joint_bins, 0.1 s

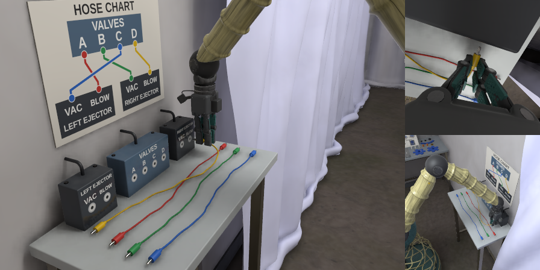R joints 145 2 -16 102 12 -44 -20, 732 -374 957, 0 1 -100, -5 -100 -1, 12. Torso joints 556. Camera 305 540 1384, 40 -83 -38, -91 -42 -2

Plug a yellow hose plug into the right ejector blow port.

128 128 128 128 128 128 128 0 128
